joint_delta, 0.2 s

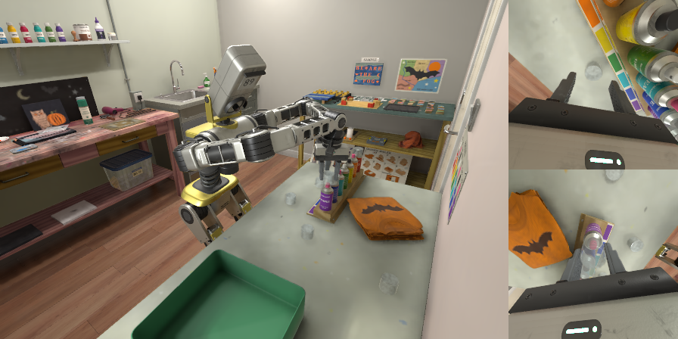R joints 107 0 -94 67 -73 94 -51, 466 53 174, 1 -1 -100, -88 -47 0, 40. L joints 107 67 -100 120 -82 91 95, 372 271 109, 0 0 -100, 68 -73 0, 62. Torso joints 317. Base. Camera 718 -777 632, -51 73 -45, 83 56 -4

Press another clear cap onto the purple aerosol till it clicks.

R479502489516486476510495 L459497487524463461525500 B500500500
